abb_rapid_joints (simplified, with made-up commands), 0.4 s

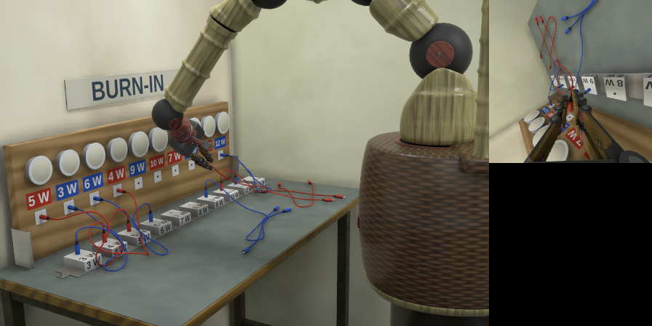R joints 10 43 36 64 -64 61 68, 645 -326 947, -16 -77 -62, 45 50 -74, 10. Torso joints 333. Base. Camera 238 1284 1309, 17 -96 -22, -98 -17 -3
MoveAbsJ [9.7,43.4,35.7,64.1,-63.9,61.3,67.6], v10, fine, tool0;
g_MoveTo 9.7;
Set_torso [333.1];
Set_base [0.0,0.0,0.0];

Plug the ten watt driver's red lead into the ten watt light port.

MoveAbsJ [5.2,66.3,25.3,45.6,-70.7,76.6,51.7], v300, fine, tool0;
g_MoveTo 0.0;
